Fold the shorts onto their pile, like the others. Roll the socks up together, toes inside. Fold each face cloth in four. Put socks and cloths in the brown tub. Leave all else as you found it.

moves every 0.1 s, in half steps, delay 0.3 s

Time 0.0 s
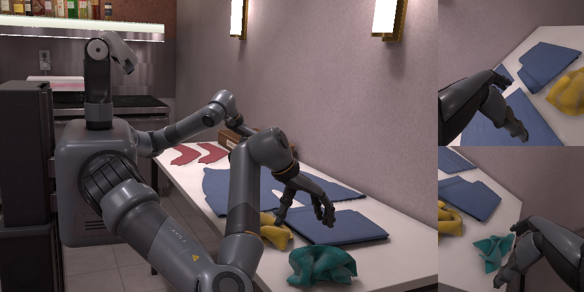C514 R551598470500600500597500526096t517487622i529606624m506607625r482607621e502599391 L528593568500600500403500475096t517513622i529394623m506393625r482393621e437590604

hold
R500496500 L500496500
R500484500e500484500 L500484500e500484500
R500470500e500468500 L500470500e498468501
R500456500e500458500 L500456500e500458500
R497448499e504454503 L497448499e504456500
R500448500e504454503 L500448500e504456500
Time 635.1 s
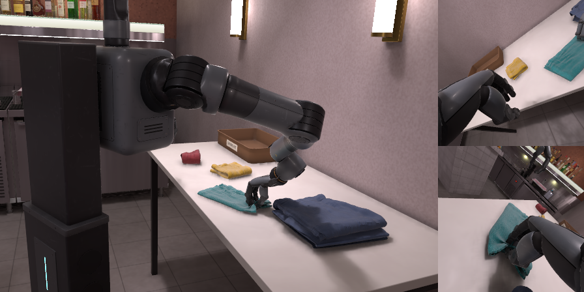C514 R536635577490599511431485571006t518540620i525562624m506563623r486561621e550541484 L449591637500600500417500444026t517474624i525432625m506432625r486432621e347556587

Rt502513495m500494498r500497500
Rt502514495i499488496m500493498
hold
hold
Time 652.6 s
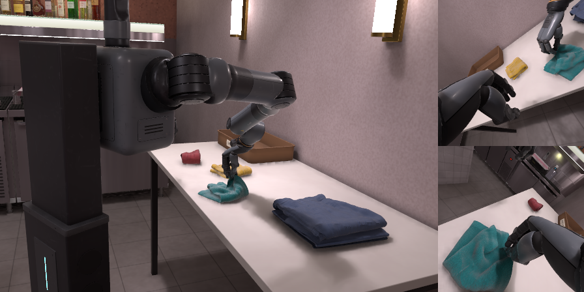C514 R514620615504600495442506581000t516543622i524556624m506557624r487552621e538527520 L449592638500600500417500444026t517474624i525432625m506432625r486432621e347556587

R487522522484500486500
R488520521485500488500
R489520519486500489500m500496498r500499500
R490518516488500490500
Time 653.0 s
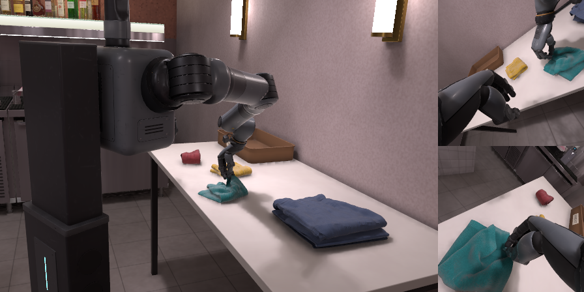C514 R511623620513597481444523580000t516543622i524556624m506556624r487552621e527529531 L449591637500600500417500444026t517474624i525432625m506432625r486432621e347556587

R492516520490498489500
R493516513489500492500
R494512501493500495500
hold
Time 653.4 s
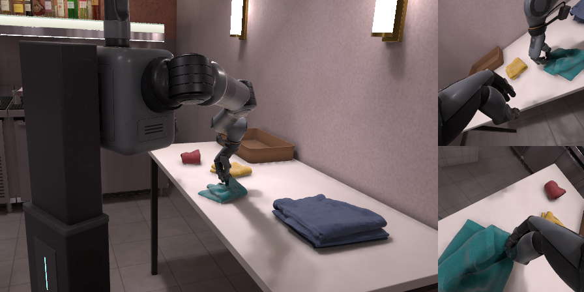C514 R510627623521593471446535576000t516543622i524556624m506556624r487551621e513535539 L449591637500600500417500444026t517474624i525432625m506432625r486432621e347556587

R504500498
hold
hold
hold
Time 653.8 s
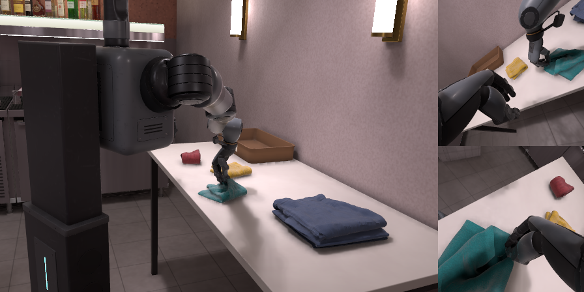C514 R508629624524591467447541574000t516543622i524555624m506556624r487551621e500541542 L448592638500600500417500444026t517474624i525432625m506432625r486432621e347556587

R498500501501500502500
Rt502508497i499493497m500498499r500502500
R501500502504500503500t501498500i500500499m500501500r499507500
R499500503504500503500t501492502i500503500m500503501r499508500e516504492
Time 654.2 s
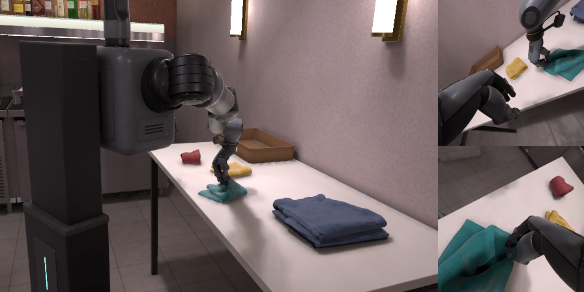C514 R508629624524592467447540575000t516543622i524555624m506556624r487551621e501540542 L449592638500600500417500444026t517474624i525432625m506432625r486432621e347556587

R497500504504500503500t501487502i501508500m500507501r499510500e512508492
R496500504504502503500t501490502i500505501m500504501r500505500e508506494
R497500504504502503500t500491500i501508500m500507500r499507500e507504496
R498500505504500503500t500498500i500502500m500502500r500503500e504504496
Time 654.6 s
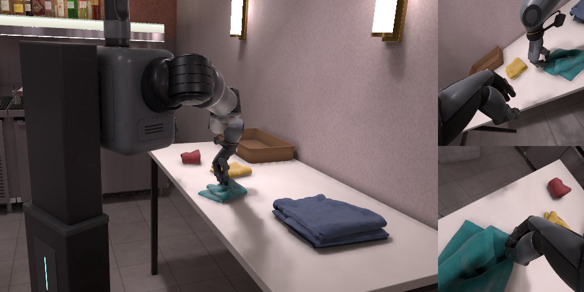C514 R508629624522593469446538576003t517538623i524557624m506558624r487557621e503541541 L449591637500600500417500444026t517474624i525432625m506432625r486432621e347556587

R496498509507500505500t500497500i500503500m500504500r500504500e518502491
R491494509513500509500e542498486
R493490508517500512500
R494488505517500512500i500501500
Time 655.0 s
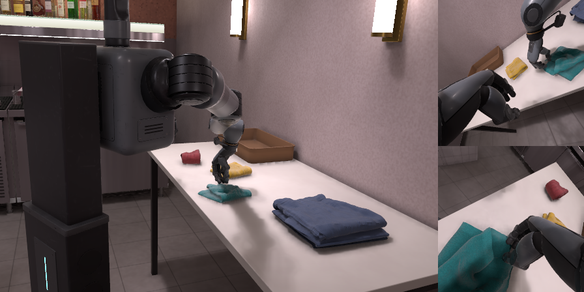C514 R507629626520594472446534577019t517529624i525564624m506564624r486564621e505542541 L449592637500600500417500444026t517474624i525432625m506432625r486432621e347556587

R496480500515498512500
R497470495514496511500
R501466488512496510500
R501464484512494510500
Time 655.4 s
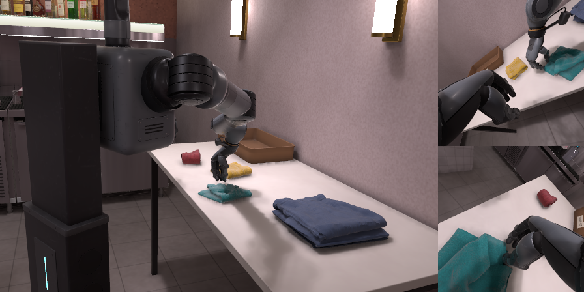C514 R506628628513598482444522580022t517528624i525565625m506566625r486566621e514541536 L449591638500600500417500444026t517474624i525432625m506432625r486432621e347556587

R505464475513488513500
R510464466516480514500
R514466453517478516500e557498440
R516468447515478517500
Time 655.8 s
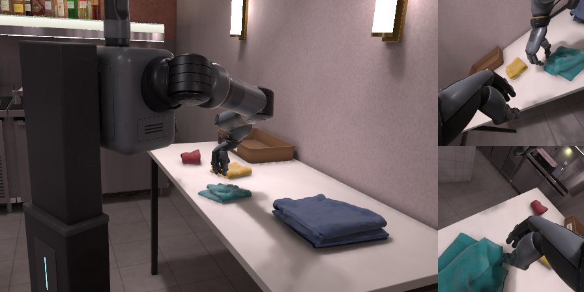C514 R505619626505600494439508579022t517528624i525566625m506566625r486566621e526538529 L449591638500600500417500444026t517474624i525432625m506432625r486432621e347556587

R511480463509486509500
hold
R500500500
R498502501498500501500
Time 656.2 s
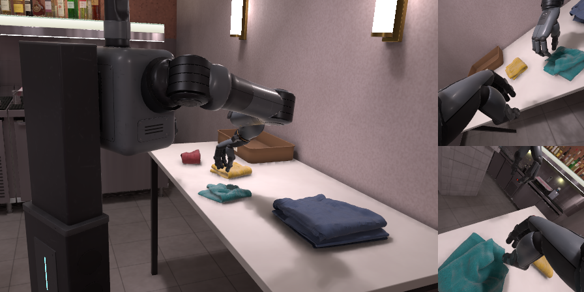C514 R508612616494600506428492569022t517528624i525566625m506566625r486566621e538538517 L449591637500600500417500444026t517474624i525432625m506432625r486432621e347556587

R500500500498502501500r500501500
R501500497496514500500
R501500497495526498500t500499500i500501500
R499502498492530497500
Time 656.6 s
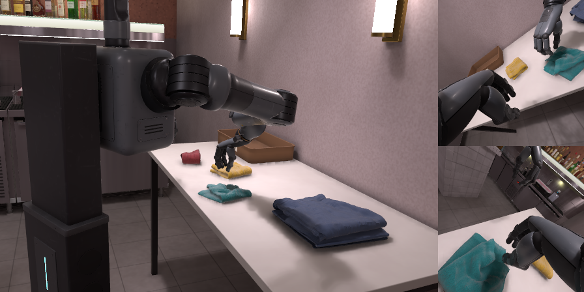C514 R508612616494600506427492568022t517528624i525566625m506566625r486566621e539538515 L449592638500600500417500444026t517474624i525432625m506432625r486432621e347556587

R499502498492532497500m500501500
R497500499492532497500
R499502498492532497500r500501500e503470505
R501502497492532497500
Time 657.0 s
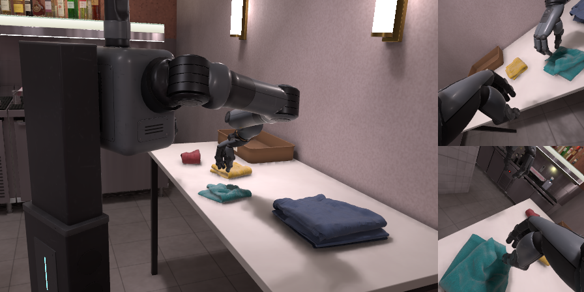C514 R508612615496600502439495579023t517527624i525567625m506566625r486567621e541535514 L449591637500600500417500444026t517474624i525432625m506432625r486432621e347556587

R499500498494532496500t500499500i500501500
R497502499494532496500
R500502500492532497500m500501500
R499504498492532497500
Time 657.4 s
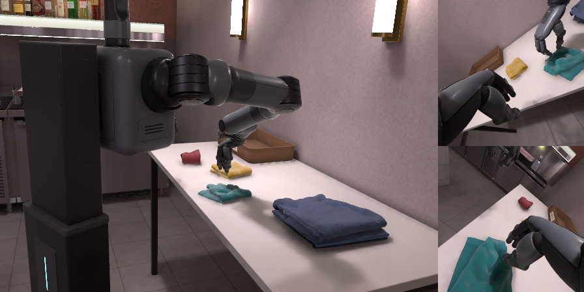C514 R508612615498600497462502592024t517527624i525567625m506567625r486568621e542529515 L449591638500600500417500444026t517474624i525432625m506432625r486432621e347556587

R500502500492532497500t500499500r500501500
R500502500492532497500
R500502500492532497500
R498504501495532498500
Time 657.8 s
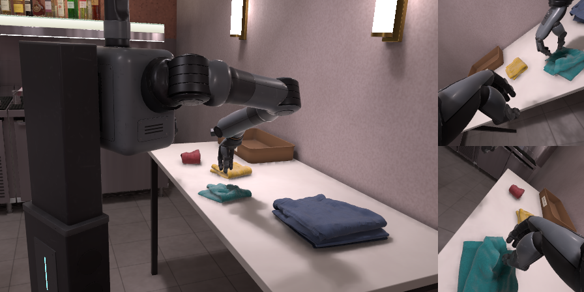C514 R508613615499600492482508598025t517526624i525568625m506568625r486568621e541530515 L449591638500600500417500444026t517474624i525432625m506432625r486432621e347556587

R500504500495532498500
R502506499497532499500
R500506500499532498500e492510506
R499508498499532498500
